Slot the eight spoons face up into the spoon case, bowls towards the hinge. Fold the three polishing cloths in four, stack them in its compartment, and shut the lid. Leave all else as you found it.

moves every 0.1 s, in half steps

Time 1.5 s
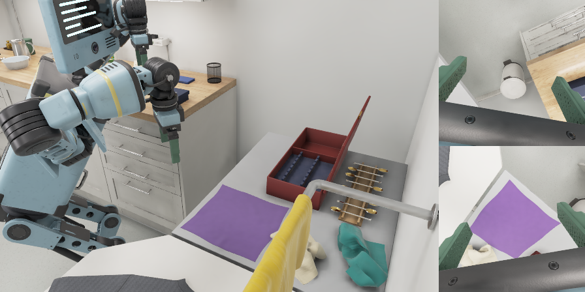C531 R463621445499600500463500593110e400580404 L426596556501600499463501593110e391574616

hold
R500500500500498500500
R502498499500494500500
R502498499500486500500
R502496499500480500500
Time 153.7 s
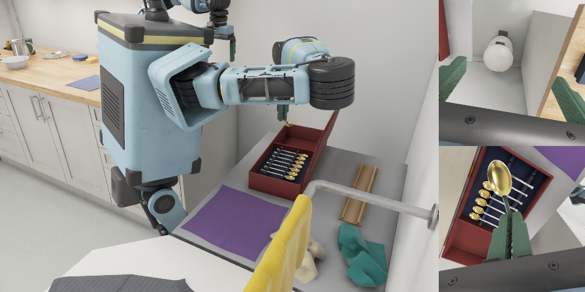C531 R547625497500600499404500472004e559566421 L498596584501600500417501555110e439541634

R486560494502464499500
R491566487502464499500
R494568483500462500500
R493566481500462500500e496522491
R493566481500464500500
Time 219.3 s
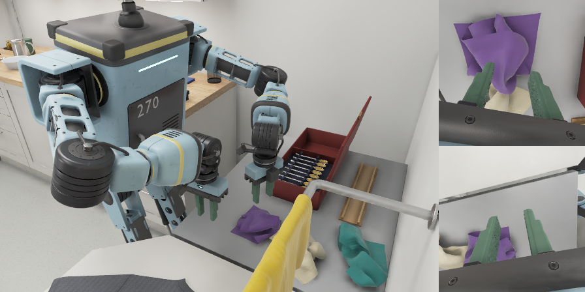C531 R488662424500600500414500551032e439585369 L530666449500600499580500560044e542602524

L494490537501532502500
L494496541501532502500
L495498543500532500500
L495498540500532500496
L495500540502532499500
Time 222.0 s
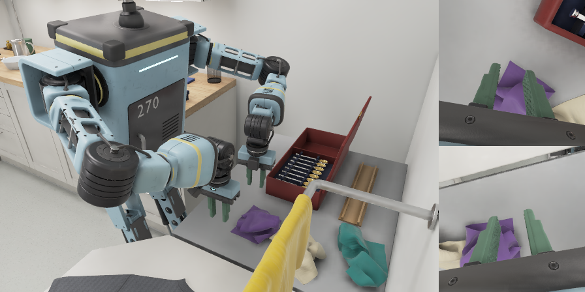C531 R497668430500600500414500551032e448589374 L527671471500600500592500461030e547599543

R529524519 L504526471500520500500
R531524518 L504524471498520501500
R529524519 L504520476498518501500
R530524521 L504516480500516500500
R527522518 L500512487500510500500
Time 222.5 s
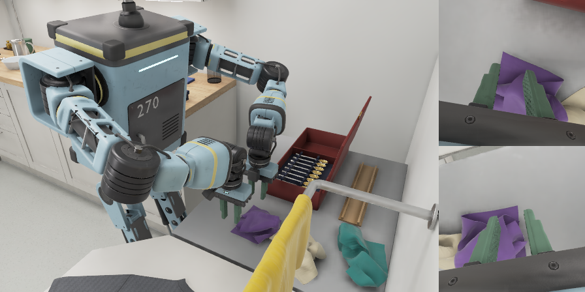C531 R504675435500600500414500551032e456593381 L528677464500600500585500447030e545602536

R522518513 L500508491500506500500
R516512510 L500504496
R510506506
R505502502
hold
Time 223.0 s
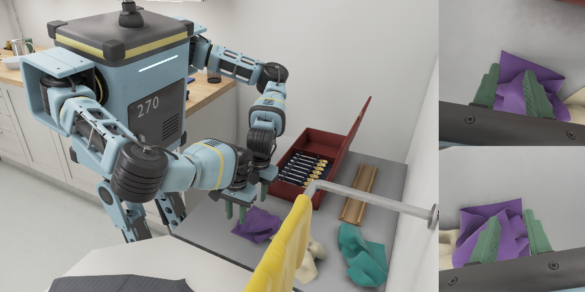C531 R508678437500600500414500551032e459596384 L528678463500600500583500444030e545603535

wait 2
L500506500500502500500
L500512500500504500500
L498522501500506500500
L498528501500508500497e497506495
L498530501500510500500
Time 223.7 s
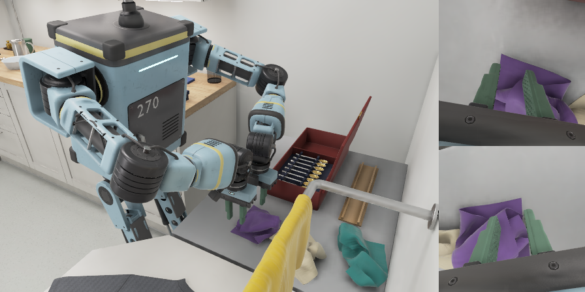C531 R508678437500600500414500551032e459596384 L528682463500600500580500441027e544604534

R500500500 L500528500500508500500
L500524500
L498520501500502500500
L500514500
L500510500
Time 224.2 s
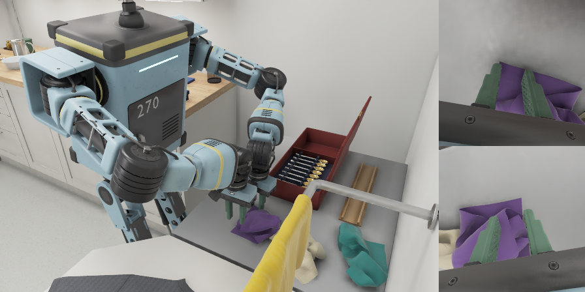C531 R508678437500600500414500551032e459596384 L528688463500600500578501437027e543607534

L500506500
L500506500
hold
L500504500
L500504500500500500492
